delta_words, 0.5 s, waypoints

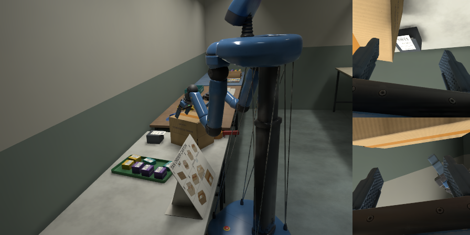R 173 561 2072, -72 38 -59, 65 4 -76, 94. L 3 566 1840, -37 86 36, -69 0 -72, 94. Base. Camera 850, -2 30 95, 100 7 0

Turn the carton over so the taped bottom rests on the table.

R right 1 down 52 away 6 ccw 2 L left 33 down 33 near 3 tipaway 8 cw 29 tipright 3 B500500500
